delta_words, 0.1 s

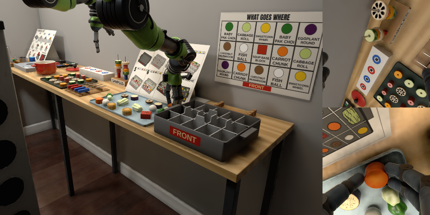R 52 338 965, 0 100 0, 44 0 -90, 30, tips 0 -25 145, 12 20 146, -12 23 147. L -308 118 1355, 16 84 52, -36 54 -76, 126, tips 0 75 145, 12 -74 147, -12 -74 147. Base. Camera 369, 0 35 94, 100 -1 0

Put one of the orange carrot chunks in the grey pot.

R right 1 up 49 near 1 cw 2 close 18t500505499i500499499m500496499 L right 0 tipaway 0 B500500500
